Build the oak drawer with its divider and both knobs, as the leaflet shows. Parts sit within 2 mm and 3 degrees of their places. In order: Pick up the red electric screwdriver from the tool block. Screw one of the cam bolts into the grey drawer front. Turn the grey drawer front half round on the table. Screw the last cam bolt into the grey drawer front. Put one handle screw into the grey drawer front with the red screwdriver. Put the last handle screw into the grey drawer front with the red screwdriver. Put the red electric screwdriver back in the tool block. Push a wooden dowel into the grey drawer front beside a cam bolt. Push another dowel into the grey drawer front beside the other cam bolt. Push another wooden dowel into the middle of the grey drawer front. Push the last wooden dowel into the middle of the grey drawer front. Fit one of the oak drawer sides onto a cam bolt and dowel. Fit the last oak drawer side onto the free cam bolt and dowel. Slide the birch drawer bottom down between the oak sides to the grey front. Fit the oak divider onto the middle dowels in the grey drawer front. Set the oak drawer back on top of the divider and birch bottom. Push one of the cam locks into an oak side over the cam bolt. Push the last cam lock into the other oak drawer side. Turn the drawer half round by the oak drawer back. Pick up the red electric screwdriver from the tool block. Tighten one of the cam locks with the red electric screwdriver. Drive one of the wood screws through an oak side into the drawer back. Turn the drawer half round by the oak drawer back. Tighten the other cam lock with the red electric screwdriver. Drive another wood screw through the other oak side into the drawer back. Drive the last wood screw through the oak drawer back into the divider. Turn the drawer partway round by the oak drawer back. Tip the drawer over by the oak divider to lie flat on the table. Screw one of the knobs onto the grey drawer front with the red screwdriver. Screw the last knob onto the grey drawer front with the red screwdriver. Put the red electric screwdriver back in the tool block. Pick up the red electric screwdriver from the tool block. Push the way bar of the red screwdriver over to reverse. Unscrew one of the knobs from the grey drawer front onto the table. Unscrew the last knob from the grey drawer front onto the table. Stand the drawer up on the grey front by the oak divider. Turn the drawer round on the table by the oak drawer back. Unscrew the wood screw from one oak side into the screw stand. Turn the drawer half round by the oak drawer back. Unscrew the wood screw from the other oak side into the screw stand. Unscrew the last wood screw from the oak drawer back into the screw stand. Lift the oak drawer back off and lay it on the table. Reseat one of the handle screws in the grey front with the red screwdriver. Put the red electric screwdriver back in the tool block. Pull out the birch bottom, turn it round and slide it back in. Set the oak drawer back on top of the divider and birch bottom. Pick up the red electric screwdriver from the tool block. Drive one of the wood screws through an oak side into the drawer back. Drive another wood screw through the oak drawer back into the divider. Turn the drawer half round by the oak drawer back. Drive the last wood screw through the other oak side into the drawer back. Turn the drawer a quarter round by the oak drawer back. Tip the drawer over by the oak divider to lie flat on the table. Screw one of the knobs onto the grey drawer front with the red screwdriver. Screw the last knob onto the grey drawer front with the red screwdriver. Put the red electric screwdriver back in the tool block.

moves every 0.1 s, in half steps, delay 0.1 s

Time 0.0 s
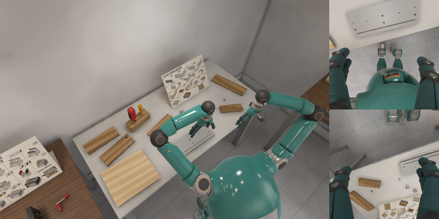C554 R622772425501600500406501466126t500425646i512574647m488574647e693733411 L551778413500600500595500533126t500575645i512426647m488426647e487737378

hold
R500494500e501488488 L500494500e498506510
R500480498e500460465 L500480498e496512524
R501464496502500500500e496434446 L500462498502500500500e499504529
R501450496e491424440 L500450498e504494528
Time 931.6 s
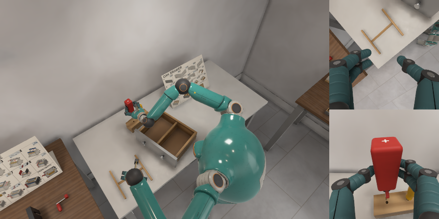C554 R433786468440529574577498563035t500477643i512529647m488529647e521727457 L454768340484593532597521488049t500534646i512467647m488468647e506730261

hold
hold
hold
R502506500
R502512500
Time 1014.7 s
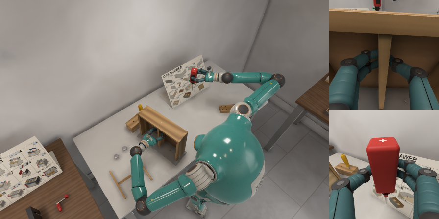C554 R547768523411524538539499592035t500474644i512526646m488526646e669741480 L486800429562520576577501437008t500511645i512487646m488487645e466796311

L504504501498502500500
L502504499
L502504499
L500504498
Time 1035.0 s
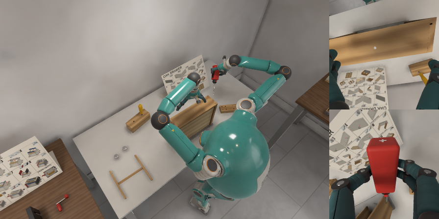C554 R590775535473587541596527505035t500474644i512526647m488526646e675730485 L536762450503600502409503459126t500592635i512410636m488410636e489715390

R546516472460542487500 L489492495499438498500
R542514469460540487500 L489494495499440498500e498482481
R541516464460540487500 L489496493499440498500e500480482
R537516464460540485500e495496505 L491498494499440496500e501482480
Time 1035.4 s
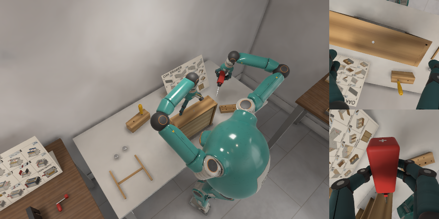C554 R601779528492598518594513469035t500474644i512526647m488526646e673729488 L533760449504600503437504422126t500592634i512409636m488409636e488712387

R534514461459542484500e489504512 L491498494499438496500
R532512458458542486500e491508512 L487500493499436498500
R528506459460542487500 L489496493499438498500
R524510458460540487500 L491502494497438495500
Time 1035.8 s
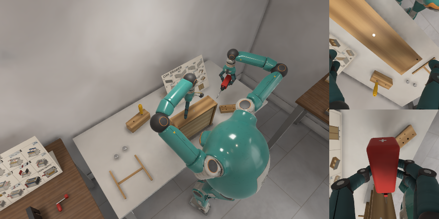C554 R608782519503599488580490441035t500474644i512526647m488526646e671729490 L531760448505600504479505402126t500592634i512409636m488409636e489708382

R517508461462538487500 L489506493497438495500
R514504466466534488500 L489506495497440497500
R510502476473526492500 L489506495497440497500
R508500485485516494500 L491506494497440495500e502486482
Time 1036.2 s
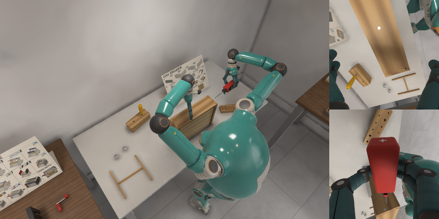C554 R613784510505591460559465427035t500474644i512526647m488526646e670729490 L529761447506600504525502403126t500592634i512409636m488409636e488706379

R504498493493508496500 L491508494499440496500e506482483
R500498498 L489510493497438497500e508482483
L489510493497438497500
L489514493497438495500
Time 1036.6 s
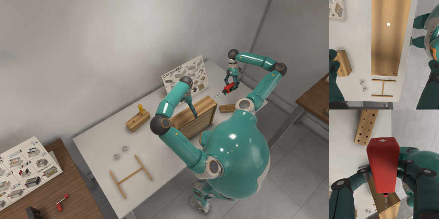C554 R614784508504588452552457426035t500474644i512526647m488526646e670729491 L527762446507600505565499424126t500592634i512409636m488409636e489702376

L489510493497438495500
L489514493495438495500
L491516496495440495500e507488489
L491516496497440495500
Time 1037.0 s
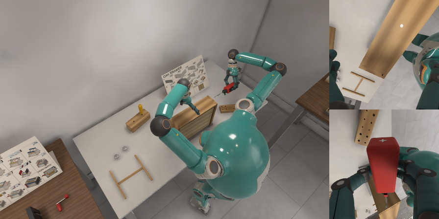C554 R614784508504588453552458426035t500474644i512526647m488526646e670729491 L524765444508600505592495461126t500592634i512409636m488409636e489701373

L489514493497440497500
L489516493495440495500
L489518493495438495500
L489518493495438495500e496500493
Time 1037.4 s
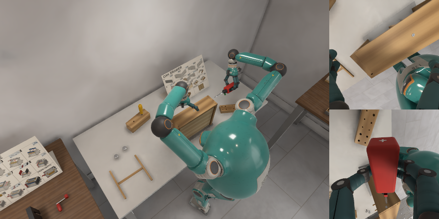C554 R614784508504588453552458426035t500474644i512526647m488526646e670729491 L522769443509599506599491505126t500592634i512409636m488409636e491698370

L491516496495442495500e495502495
L491516496495446495500
L493514496497460497500
L497504497498476500500
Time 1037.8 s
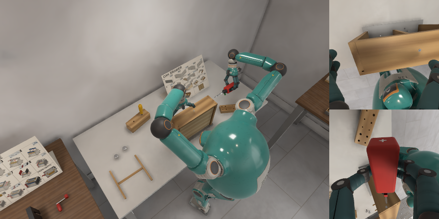C554 R614784508504588453552458426035t500474644i512526647m488526646e670729491 L520772442510599507589488543126t500592634i512409636m488409636e490698369

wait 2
L500500500500500500500
hold
L500502500
L502512500
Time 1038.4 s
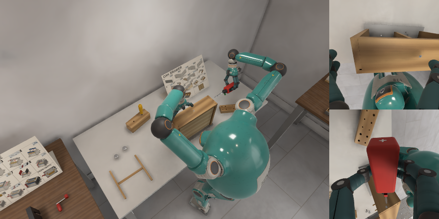C554 R614784508504588453552458426035t500474644i512526647m488526646e670729491 L519773442510599507581488557126t500592634i512409636m488409636e491698369

L502526500
L504540501
L508548502
L509544504
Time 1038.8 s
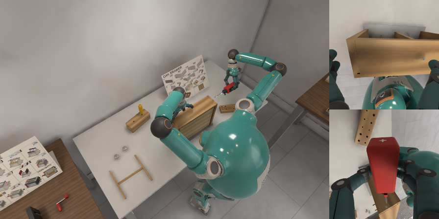C554 R614784508504588453552458426035t500474644i512526647m488526646e670729491 L520778442510599507581488557126t500592634i512409636m488409636e490699370

L507534504
L505526503
L502522500
L500522498t500497502
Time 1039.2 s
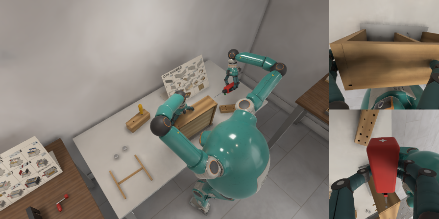C554 R614784508504588453552458426035t500474644i512526647m488526646e670729491 L522785443510599508581487557126t500594633i512409636m488409636e489701374

L500520498
L502518500t500494504
Lt500492506
Lt500491507
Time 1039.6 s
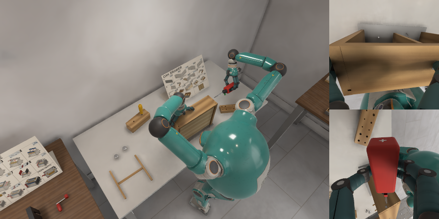C554 R613784508504588453552458426035t500474644i512526647m488526646e670729491 L522787443513599510581484557126t500597630i512409636m488409636e488703373

L500512498t500490507
Lt500489508
R496496499500500502500 Lt500488508
R491496496 Lt500487509
R487496495 Lt500486509
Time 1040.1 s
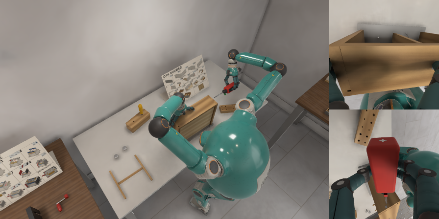C554 R613784508504588453552458426035t500474644i512526647m488526646e670729491 L522787444514599510581483556126t500597631i512409636m488409636e487703373

R484496496 Lt500485510
R488496497t500541478i500464484 Lt500484510
Lt500484510
Lt500483510
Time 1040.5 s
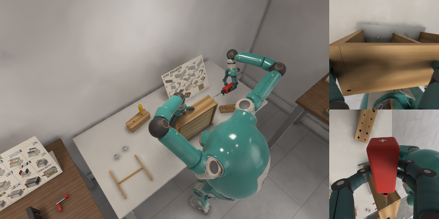C554 R611784507504588453552458426035t500474644i512526647m488526646e669729492 L522787444514599510581483556126t500596632i512409635m488409636e487703373

Lt500483511
Lt500482511
Lt500482511
R498500500 Lt500481510
R496500499 Lt500481510
hold
Lt500481511
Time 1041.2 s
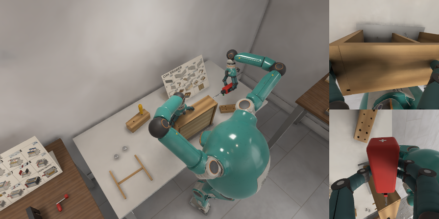C554 R611784506504588453552458426035t500474644i512526646m488526646e669729492 L522787444514598511581482556126t500594633i512409635m488409635e487703373

Lt500480511m500501501
Lm500502501
R498498501 Li500501501
R496498499 Lt500479511
R494498499
R493498496
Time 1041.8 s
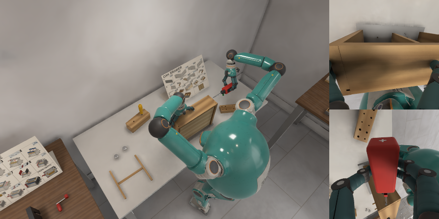C554 R610784506504588452552458426035t500474644i512526646m488526646e669729492 L522787444514598511581482556126t500594633i512408635m488409635e487703373

R493498496 Lt500478512i500502501
R493498496
R493498496
R493498496 Lt500478511
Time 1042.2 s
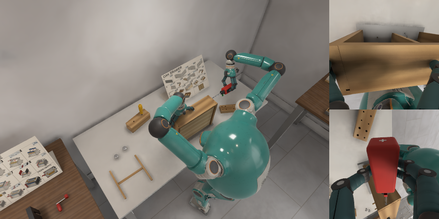C554 R609784505504588453552458426035t500474644i512526646m488526646e668729492 L522786444514598511581482556126t500593634i512409635m488409635e487703372

R494498499 Lt500478511
R500498502 L500500500500500500500i500502502m500502502
Lt500478511
L498506500i500503502m500503502
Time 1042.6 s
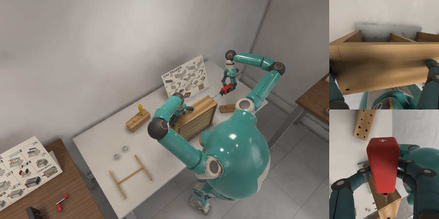C554 R608784505504588452552458426035t500474644i512526646m488526646e668729493 L522785444517598514580478556126t500584639i512408635m488408635e486703371

Lt500488505
Lt500490505
Lt500492504i500503502m500503502
R498500500 Lt500494504
R493500496 Lt500495503
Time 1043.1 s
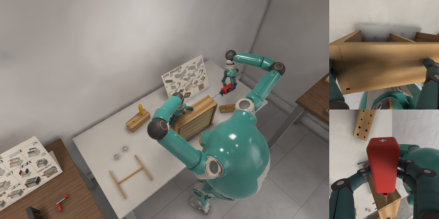C554 R608784505504588453552458426035t500474644i512526646m488526646e668729492 L522785444516598513580479556126t500584639i512409636m488409636e486703371

R489500493 Lt500496502
R485498492 Lt500497501i500502501
R485498492 Lt500499500
R483498492 Lt500500499
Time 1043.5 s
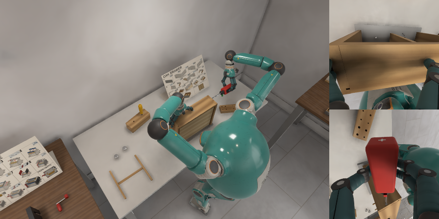C554 R608784504504588453552457426035t500473645i512525646m488525646e668729493 L522785444516598513580480556126t500585638i512409635m488409635e486703371

R484498490 Lt500501500
Lt500501500
R486498491t500543477i500466486m500465483 Lt500501500m500506503
R484498490 Li500505503m500506504
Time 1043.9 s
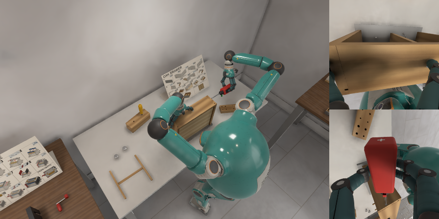C554 R607784504505588452552457426035t500473645i512525646m488524645e667729493 L521786444515598512580481556126t500589636i512407634m488406634e486703371

R484498490t500544474i500466485m500466486 Lt500500501i500506503m500507504
R484498490 L507504504t500500501i500506504m500507504
R484498490 Lt500499500i500506504m500508505
R484496490 Lt500499500i500506504
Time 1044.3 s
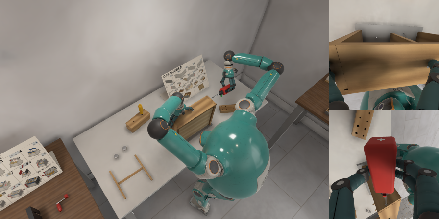C554 R606784504505588452551456426035t500472645i512525646m488524645e667730494 L521786443515598512580481557126t500592635i512408634m488407634e486703371

R482496490 Li500507505
Li500508505m500509505
R484498488 Li500509506m500509506
R482498488 Li500510506m500510506
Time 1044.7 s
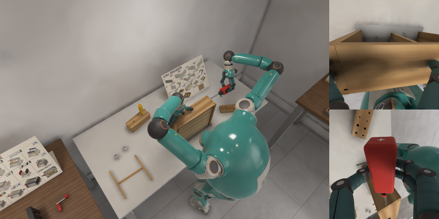C554 R606784503505587452551456426035t500472645i512525645m488524645e667730494 L520786443514598511580482557126t500592634i512406633m488407634e486703371

Li500511506
Li500511507m500511507
Li500511507m500512507
Li500511507
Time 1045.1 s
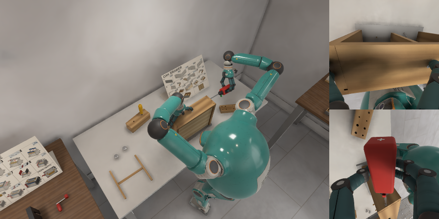C554 R606784503506587452550456426035t500472645i512525645m488524645e667730494 L520786443514598511580482557126t500592634i512407634m488406634e486703371

Li500512507
Li500513508m500513508
hold
R482498490 Lt500498502i500514508m500514508
hold
R480496487 Li500515509m500515509
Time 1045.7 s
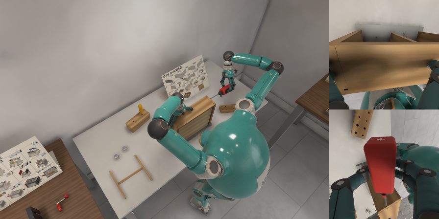C554 R606784503506587452550456426035t500472645i512525645m488524645e667730494 L520786443514598511580482557126t500592634i512407634m488407634e486703371

R480496487
Li500515509m500515509
Lt500497501m500516509
Li500516509
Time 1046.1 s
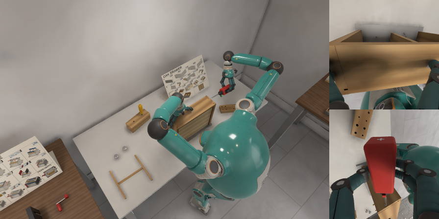C554 R606784503506587452550456426035t500472645i512525645m488524645e666730495 L520786443514598511580482557126t500592635i512407634m488407634e486703371

R480496487 Li500517509m500517510
Li500517510m500517510
Li500517510m500518510
R480498487 Li500517510
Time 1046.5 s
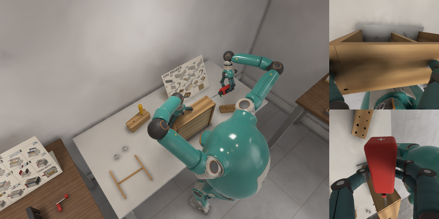C554 R606784503506588452550456425035t500472645i512525645m488524645e667730494 L520786443514598511580482557126t500592634i512407634m488407634e486703371

Lt500497502i500518510
Li500519511m500519511
Li500520511m500520511
hold
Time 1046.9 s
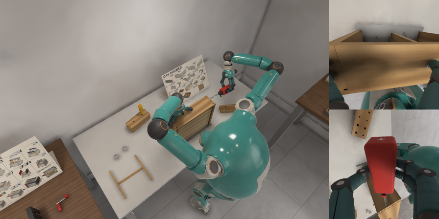C554 R606784503505588452550456425035t500472645i512525645m488524645e667730494 L520786443514598511580482557126t500592634i512407634m488407634e486703370

Lt500497503i500521511m500521512
hold
Lm500522512
Li500521511
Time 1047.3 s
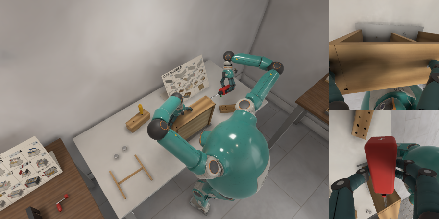C554 R606784503505588453550457425035t500472645i512525645m488524645e667730494 L519786443514598511580482557126t500592635i512408634m488407634e486703370

Lm500523512
R478496487 Li500522512
R478496487 Lm500524512
R480496487
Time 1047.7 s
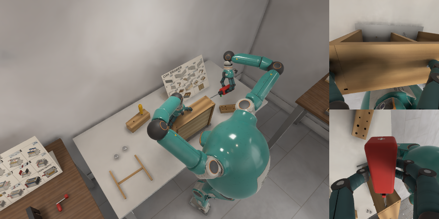C554 R606784503505588453550457425035t500472645i512525645m488524645e667729494 L519786443514598511580482557126t500592635i512408634m488407634e486703370

R484496490 Li500523512m500524512
R484496490 Lm500524512
R486498491 Li500523512
Lm500524512
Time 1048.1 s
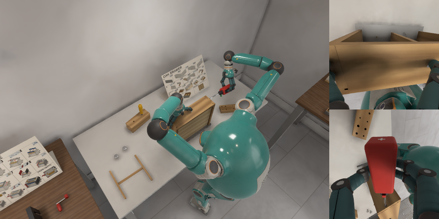C554 R606784503505588453550457425035t500472645i512525645m488524645e667729494 L519786443514598511580482557126t500592635i512408634m488408635e486703370

R486498491 Lt500497501i500523512
hold
R486496491 Li500523512
R486496491 Lt500496502i500524512
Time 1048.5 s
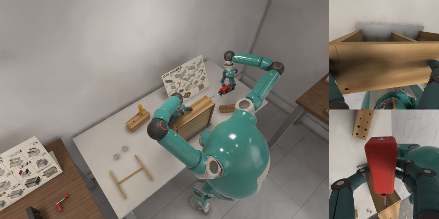C554 R607784504505588453550457425035t500472645i512525645m488524645e667729494 L519786443514598511580482557126t500592634i512408635m488409635e486703370

R486498491
R486498491 Lm500523512
R486498491 Lt500496503
hold
